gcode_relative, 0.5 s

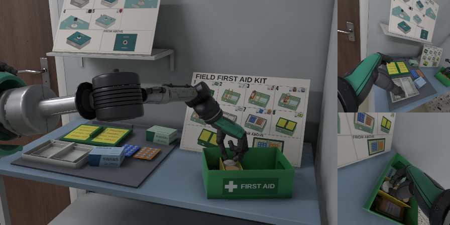R 360 -737 78, 1 0 -100, 16 -99 0, 11, tips 15 34 124, 23 60 125, 6 60 125, -10 41 66, -21 39 59. L 438 34 290, -10 -83 -55, -98 17 -7, 96, tips 15 12 123, 21 -106 124, 4 -106 125, -13 -107 122, -28 -104 102. Base. Camera -598 -711 507, 94 16 -29, 16 -99 -1

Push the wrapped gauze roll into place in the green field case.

T1 G91 G1 X0.3 Y-0.5 Z-7.5 A-0.5 B0.2 C0.0 S11.1
